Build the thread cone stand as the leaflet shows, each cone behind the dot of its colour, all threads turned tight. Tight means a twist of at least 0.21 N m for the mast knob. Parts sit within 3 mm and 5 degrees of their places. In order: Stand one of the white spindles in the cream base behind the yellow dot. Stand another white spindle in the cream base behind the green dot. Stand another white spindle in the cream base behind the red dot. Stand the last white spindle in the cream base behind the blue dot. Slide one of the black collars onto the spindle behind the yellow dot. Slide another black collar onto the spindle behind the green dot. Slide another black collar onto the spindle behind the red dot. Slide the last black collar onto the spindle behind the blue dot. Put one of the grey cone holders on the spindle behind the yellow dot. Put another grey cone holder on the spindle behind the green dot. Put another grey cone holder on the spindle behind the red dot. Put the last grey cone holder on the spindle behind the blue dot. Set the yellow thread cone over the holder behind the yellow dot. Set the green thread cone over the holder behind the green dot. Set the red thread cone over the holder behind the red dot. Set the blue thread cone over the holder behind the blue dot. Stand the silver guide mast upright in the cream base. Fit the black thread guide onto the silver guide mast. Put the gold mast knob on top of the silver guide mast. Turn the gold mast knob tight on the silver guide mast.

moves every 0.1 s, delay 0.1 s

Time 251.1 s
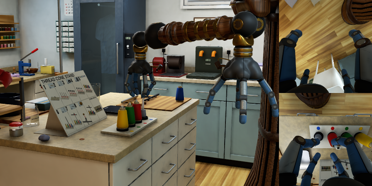C510 R499589761499600500408499461059t500461678i539500679m500539678r461500678e542515857 L582571568500600500518500598195t500610679i610500679m500390679r390500679e518511648

R530498559e534500551
R530498559e538499550
R530498559e541499547
R530498560e545499545
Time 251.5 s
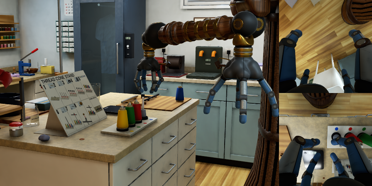C510 R511588786499600500408499461059t500461678i539500679m500539678r461500678e558515880 L582571568500600500518500598195t500610679i610500679m500390679r390500679e518511648

R530499560e548498542
R530499560e552496540
R529498560e555494537
R529498560e557493533
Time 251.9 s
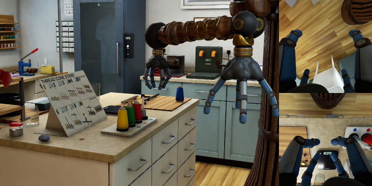C510 R523587812499600500408499461059t500461678i539500679m500539678r461500678e580513901 L582571568500600500518500598195t500610679i610500679m500390679r390500679e518511648

R530498559e560495529
R530498559e561495524
R529498559e560492519
R529498559e562491516
